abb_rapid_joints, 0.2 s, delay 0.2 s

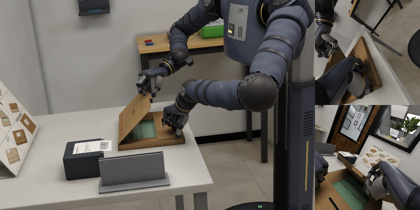R joints 18 64 -63 139 -26 -51 92, 421 -147 119, 47 29 -83, 84 13 52, 0, tips 20 42 105, 18 58 108, 6 45 62, -10 43 56, -22 42 51. L joints 58 40 -97 119 48 -38 -18, 372 7 18, 31 -6 -95, 16 99 -1, 9, tips 16 -30 103, 18 -63 104, 7 -43 72, -10 -40 65, -22 -39 58. Torso joints 697. Camera 812 1284 616, -27 -90 -34, -94 32 -9
T_ROB_R: MoveAbsJ [18.2,64.3,-63.3,138.8,-26.5,-50.9,92.0], vmax, fine, tool0;
T_ROB_R: g_MoveTo 0.0;
T_ROB_R: Set_thumb [19.6,41.7,105.3];
T_ROB_R: Set_index [18.4,57.6,107.6];
T_ROB_R: Set_middle [6.3,45.0,62.5];
T_ROB_R: Set_ring [-10.4,43.1,56.1];
T_ROB_R: Set_little [-21.8,41.7,51.0];
T_ROB_L: MoveAbsJ [58.1,39.6,-96.6,118.5,47.9,-38.4,-17.5], vmax, fine, tool0;
T_ROB_L: g_MoveTo 8.6;
T_ROB_L: Set_thumb [15.8,-29.6,103.3];
T_ROB_L: Set_index [18.2,-63.1,103.9];
T_ROB_L: Set_middle [6.7,-43.2,72.3];
T_ROB_L: Set_ring [-10.0,-40.2,64.9];
T_ROB_L: Set_little [-21.7,-39.3,58.2];
Set_torso [697.0];

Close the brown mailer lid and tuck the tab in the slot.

T_ROB_R: MoveAbsJ [4.2,61.1,-65.1,130.1,-65.0,-46.2,110.5], vmax, fine, tool0;
T_ROB_R: Set_thumb [19.4,41.2,105.3];
T_ROB_R: Set_index [18.4,57.5,107.5];
T_ROB_R: Set_middle [6.4,44.9,62.7];
T_ROB_R: Set_ring [-10.2,43.0,56.0];
T_ROB_R: Set_little [-21.4,41.6,51.1];
T_ROB_L: MoveAbsJ [57.3,39.1,-97.3,116.7,47.4,-37.9,-18.0], vmax, fine, tool0;
T_ROB_L: g_MoveTo 12.8;
T_ROB_L: Set_thumb [16.8,-27.2,106.5];
T_ROB_L: Set_index [17.1,-66.6,108.1];
T_ROB_L: Set_middle [6.7,-43.3,72.5];
T_ROB_L: Set_ring [-10.0,-40.3,64.6];
T_ROB_L: Set_little [-21.2,-39.1,57.4];
Set_torso [695.5];
